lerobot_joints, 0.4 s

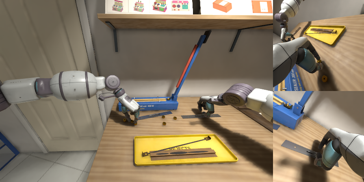R joints 128 58 -96 98 66 -52 40, 866 -302 34, 7 1 -100, 98 17 7, 6, tips 25 39 133, 26 77 135, 9 54 92. L joints -47 124 80 107 124 -58 -61, 674 151 42, 7 -5 -100, 16 99 -4, 5, tips 23 -40 153, 24 -77 156, 9 -55 82. Torso joints 286. Base. Head 14 26. Camera 266 22 447, 87 22 -44, 24 -97 0
{"right_j1.pos": 127.9, "right_j2.pos": 58.3, "right_j3.pos": -95.8, "right_j4.pos": 98.3, "right_j5.pos": 65.6, "right_j6.pos": -51.7, "right_j7.pos": 39.7, "right_grip.pos": 5, "right_thumb_x.pos": 24.5, "right_thumb_y.pos": 39.2, "right_thumb_z.pos": 133.4, "right_index_x.pos": 26.3, "right_index_y.pos": 77.0, "right_index_z.pos": 135.4, "right_middle_x.pos": 8.7, "right_middle_y.pos": 54.0, "right_middle_z.pos": 92.3, "left_j1.pos": -47.3, "left_j2.pos": 123.8, "left_j3.pos": 79.7, "left_j4.pos": 107.2, "left_j5.pos": 123.6, "left_j6.pos": -57.8, "left_j7.pos": -60.9, "left_grip.pos": 4, "left_thumb_x.pos": 23.0, "left_thumb_y.pos": -40.5, "left_thumb_z.pos": 153.2, "left_index_x.pos": 23.6, "left_index_y.pos": -77.4, "left_index_z.pos": 155.6, "left_middle_x.pos": 8.6, "left_middle_y.pos": -55.0, "left_middle_z.pos": 81.6, "t1.pos": 286.1, "forward.pos": 0.0, "left.pos": 0.0, "turn_left.pos": 0.0, "pan.pos": 13.9, "tilt.pos": 25.9}

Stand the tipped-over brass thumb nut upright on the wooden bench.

{"right_j1.pos": 127.9, "right_j2.pos": 58.3, "right_j3.pos": -95.9, "right_j4.pos": 98.3, "right_j5.pos": 65.5, "right_j6.pos": -51.7, "right_j7.pos": 39.7, "right_grip.pos": 5, "right_thumb_x.pos": 24.6, "right_thumb_y.pos": 39.8, "right_thumb_z.pos": 133.4, "right_index_x.pos": 26.0, "right_index_y.pos": 76.9, "right_index_z.pos": 135.4, "right_middle_x.pos": 8.7, "right_middle_y.pos": 54.2, "right_middle_z.pos": 92.0, "left_j1.pos": -47.0, "left_j2.pos": 117.2, "left_j3.pos": 79.1, "left_j4.pos": 116.7, "left_j5.pos": 115.0, "left_j6.pos": -47.4, "left_j7.pos": -62.3, "left_grip.pos": 0, "left_thumb_x.pos": 23.0, "left_thumb_y.pos": -45.4, "left_thumb_z.pos": 152.1, "left_index_x.pos": 24.5, "left_index_y.pos": -70.7, "left_index_z.pos": 154.0, "left_middle_x.pos": 8.6, "left_middle_y.pos": -55.1, "left_middle_z.pos": 80.9, "t1.pos": 286.2, "forward.pos": 0.1, "left.pos": -0.1, "turn_left.pos": 0.0, "pan.pos": 13.9, "tilt.pos": 26.0}
